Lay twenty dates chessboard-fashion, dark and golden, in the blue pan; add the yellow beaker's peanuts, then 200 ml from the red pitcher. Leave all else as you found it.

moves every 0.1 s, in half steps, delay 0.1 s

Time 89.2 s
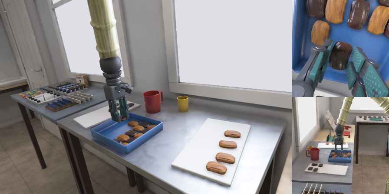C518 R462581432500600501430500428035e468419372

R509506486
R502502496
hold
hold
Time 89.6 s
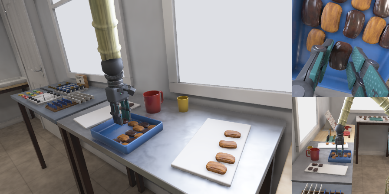C518 R463582429500600500432500427035e469419370

R500526500
R500550500
R501548504
R505526506
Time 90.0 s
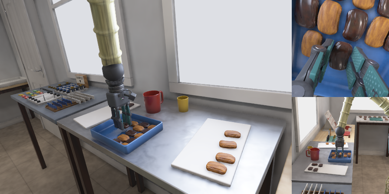C518 R464589429500600500432500427035e469423374

R513510515
R523500525
R519494523505500496500
R510492510510500493500
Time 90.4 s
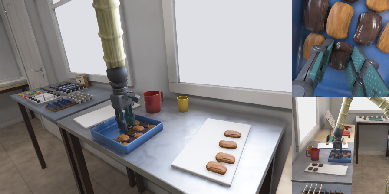C518 R467591433501600500432501427035e471427376

R502492506512500489500
R503496508512500489500
R504500505507500492500
R504502502503500498504
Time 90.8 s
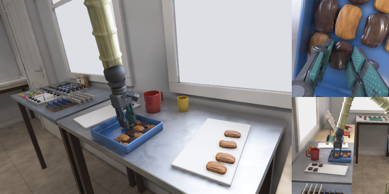C518 R468590435508599508432511427035e461422382

R503500500
hold
hold
hold
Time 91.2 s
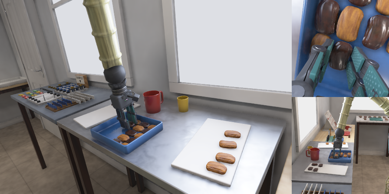C518 R469590435508599509432512427035e459421384

hold
hold
hold
hold
R500464500
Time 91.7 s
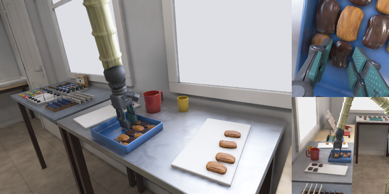C518 R469590435508599509432512427039e459421384

R503432498
R527438485498496501500
R554468475497494502511e570502419
R582490467497494502500e581518418
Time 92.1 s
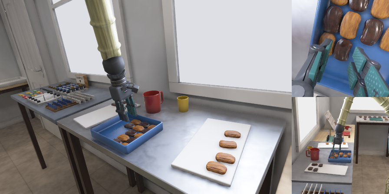C518 R471580434508599509433512427039e463416372

R599498459497494502500e583526414
R601498455498494501500e578532410
R601498455498494501500e570534413
R601500455497494500500e561536418
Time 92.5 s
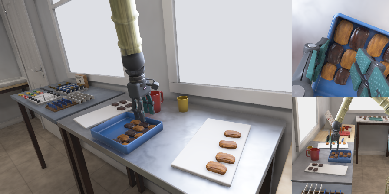C518 R491578426506600507437509423050e481421353

R602502457497494500500e555536423
R602502457496494501500
R602500457496494501500
R601502458498494501500
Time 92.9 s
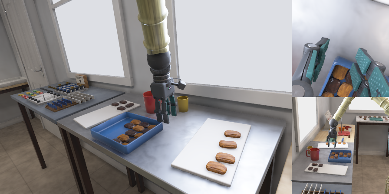C518 R514579416504600505440506420050e494430335

R601502458498494501500
R601504455497494500500
R601506455497494500500e530546453
R601506458497494500500e528548457
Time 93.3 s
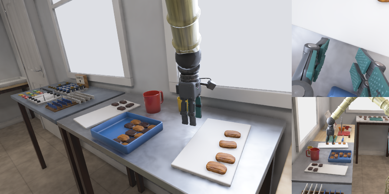C518 R536579406502600503444504417050e502439322

R601506458497494500500e525546467
R588510460497496500500e521542477
R572514470497496500500
R547516480497494500500
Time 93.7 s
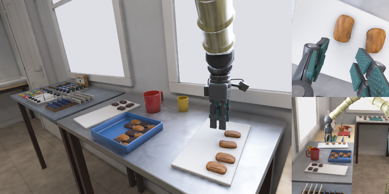C518 R558581396500600502448502415050e508450314

R527516490
R511512495
R502502499500500500500
hold
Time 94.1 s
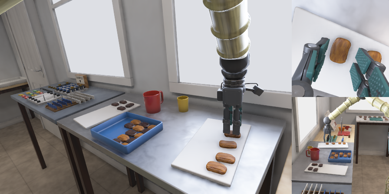C518 R565585393500600500450500413050e510455313

hold
hold
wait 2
R497498502
hold
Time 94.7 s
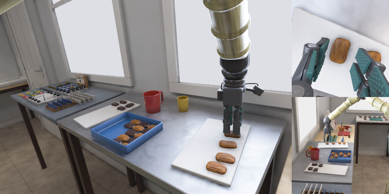C518 R565585393500600500450500413050e510455313

hold
hold
R500520500
R501538502
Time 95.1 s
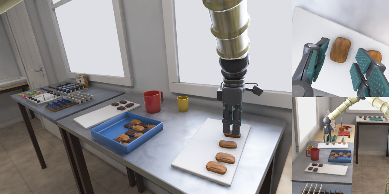C518 R565585393500600500450500413050e510455314

R500532503
R498514501
R497502500
hold
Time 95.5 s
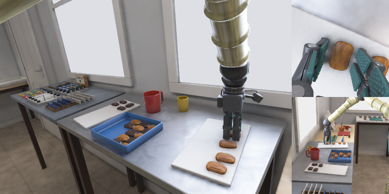C518 R565591394500600500450500413050e511458316

R498500501500500500484
hold
hold
hold
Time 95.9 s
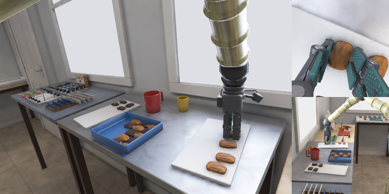C518 R565591393500600500450500413036e511458316

hold
hold
R496476501
R485452503
R453446510500502500500
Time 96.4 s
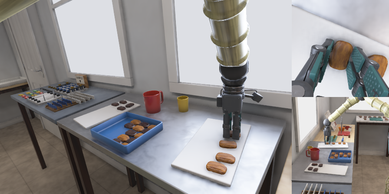C518 R565589393500600500450500413036e510457315

R420454516498504501500e479448495
R402470522498504501500e478450504
R398486523498504501500e477454517
R397496521497506502500e476458525
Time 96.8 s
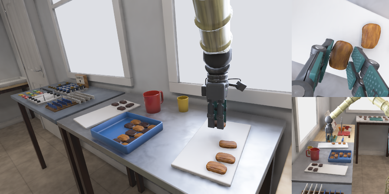C518 R550580397500600500448500415036e506446314

R395496523497506502500e476460532
R394498521497506502500e476462535
R392498522498506504500
R394500521498506504500
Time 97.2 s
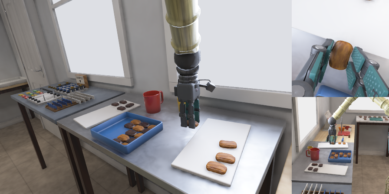C518 R527579401499600498444498417036e500436321

R395500520
R397500521498504501500
R395500523498506501500e468472551
R395500523498506504500e468476551
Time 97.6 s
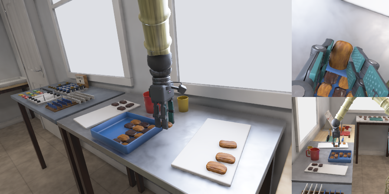C518 R504579406498600497441496419036e493428332

R395500520498506504500e464476556
R397500521500506503500
R395502523500506503500
R395502523497506502500
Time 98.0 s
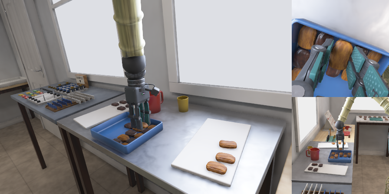C518 R482579410497600496437495422036e484422345

R397500521497506502500
R409502517500506503500
R423504514500504503500
R445506510498504504500e481502531
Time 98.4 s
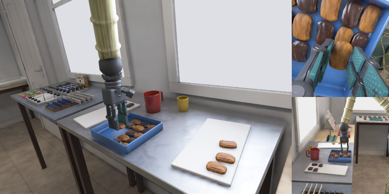C518 R460580415496600494434493425036e472417361

R467508509e493508520
R484506505e500506510
Re503502500
hold
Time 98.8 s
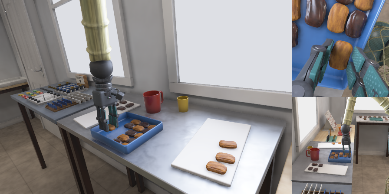C518 R451582417494600493433491427036e469417367

R500500500500502500500
hold
hold
hold
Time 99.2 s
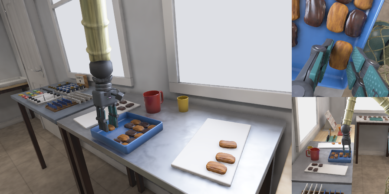C518 R451582417494600494432491427036e469417367

hold
R502500499
hold
hold
R499500498
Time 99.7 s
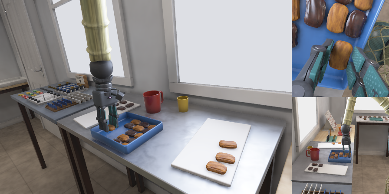C518 R451582416494600494432491427036e469417366

hold
hold
R500526500
R500548500
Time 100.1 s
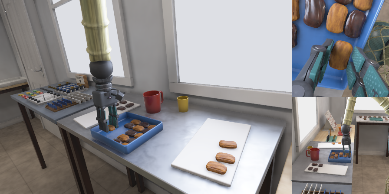C518 R451582416494600494432491427036e469417366

R500546503
R500528503
R499514498
R499506498500500500504
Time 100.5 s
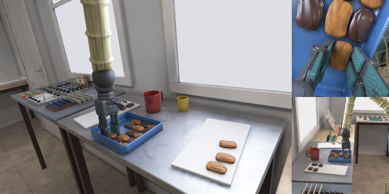C518 R451591416494600493432491427036e468422374

R500502500
hold
hold
hold
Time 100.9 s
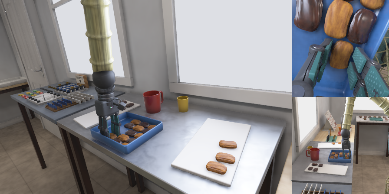C518 R451591416494600493432491427040e469423375

hold
hold
R500458500
R500422503502502499500e503454433
R501434519502516499500
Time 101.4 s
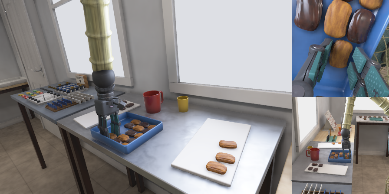C518 R451588416494600493432491427040e469421372

R504466539499530498510
R512488563499536498500
R511496576499538498500
R511498576500538497500
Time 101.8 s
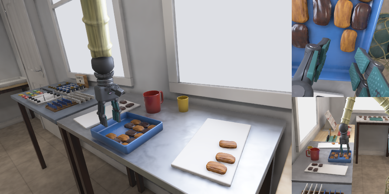C518 R453579424494600495420492441050e467416368

R511498576500538497500
R512500578502536499500
R512500578502536499500
R511500576500538497500
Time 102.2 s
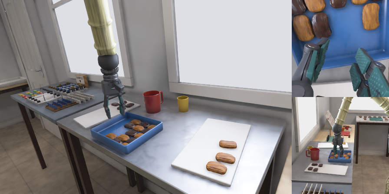C518 R455578441494600496406493467050e462420378

R511500576500538497500
R512500578502536496500
R512504578502536496500
R511504576500538497500
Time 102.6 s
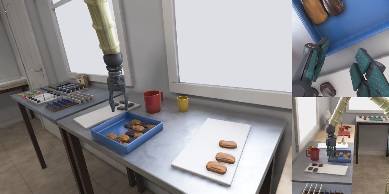C518 R458578458496600497400496495050e457424388

R511504576502538499500e479530543
R511504576502536499500e479532543
R514506577502536496500e473532545
R511506576502538496500
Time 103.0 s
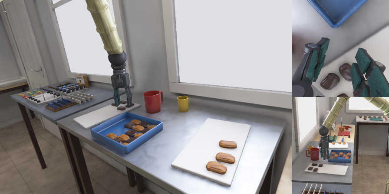C518 R461580475497600499403497523050e451430398

R510508575500538497500
R510512565500536497500
R510514555502536496500
R506516535502532499500
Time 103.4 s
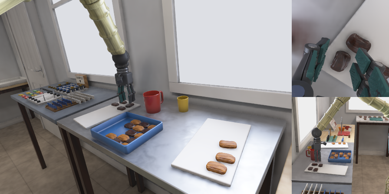C518 R463582491499600499413499550050e445439408

R503514520502524499500
R502510509502512499500
hold
hold
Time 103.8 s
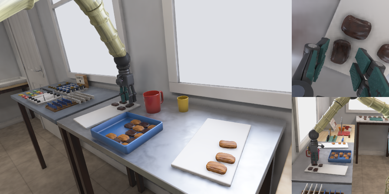C518 R464585497499600500424500565050e441443413

hold
R500520500500498500500
R501540502500496500500
R501534502500496500500
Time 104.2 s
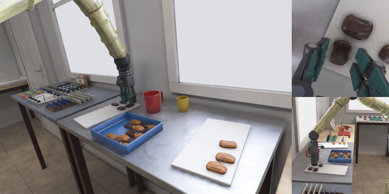C518 R464588497500600500423500564050e442444414

R500516500
R499502498
R499500498500500500484
hold
